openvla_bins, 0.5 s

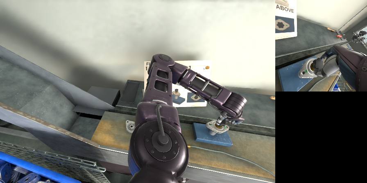R 395 141 515, 0 74 67, 94 -23 25, 19, tips 12 17 105, 12 61 106, 6 37 62, -8 34 55, -18 33 50. Base. Head -72 42. Camera 580, 0 -74 -67

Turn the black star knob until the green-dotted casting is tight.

127 129 129 128 212 206 2 130 144 121 131 113 120 128 128 125 128 128 126 128 128 126 128 128 128 128 128
